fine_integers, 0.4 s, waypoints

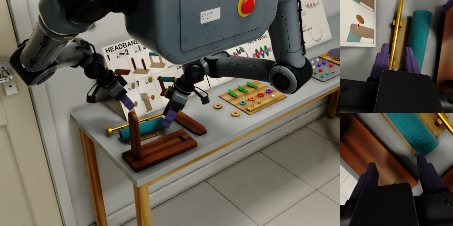R 324 -108 90, 20 41 -89, 81 -58 -9, 68. L 455 -28 117, -5 -50 -86, -99 10 0, 26. Base. Camera -713 546 909, 70 -45 -55, -56 -83 -3
32364,-10847,9033,-25080,-12462,-5443,6817,45482,-2827,11719,18168,-20084,4865,2569,0,0,0

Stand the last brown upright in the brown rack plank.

34200,-15420,8225,-28749,-8831,-1974,6817,45505,-2829,11733,18169,-20086,4867,2569,8,1,3
